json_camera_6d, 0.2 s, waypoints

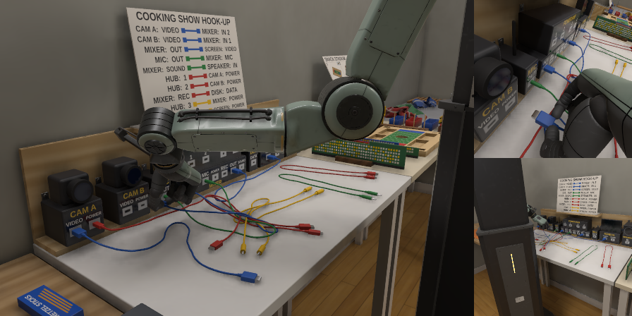R -171 116 918, -33 86 39, 52 -18 84, 5, tips 22 39 128, 24 72 131, 8 54 76, -13 52 67. Base. Camera 426, -1 -96 -27
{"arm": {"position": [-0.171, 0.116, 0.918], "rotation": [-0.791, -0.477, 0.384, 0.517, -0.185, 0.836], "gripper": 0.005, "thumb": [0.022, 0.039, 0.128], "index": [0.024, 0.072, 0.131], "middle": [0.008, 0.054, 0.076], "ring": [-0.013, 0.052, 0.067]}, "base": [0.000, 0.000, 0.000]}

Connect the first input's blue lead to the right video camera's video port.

{"arm": {"position": [-0.199, 0.135, 0.910], "rotation": [-0.792, -0.481, 0.375, 0.509, -0.182, 0.841], "gripper": 0.000, "thumb": [0.025, 0.061, 0.117], "index": [0.029, 0.049, 0.116], "middle": [0.008, 0.053, 0.076], "ring": [-0.013, 0.052, 0.067]}, "base": [0.000, 0.000, 0.000]}
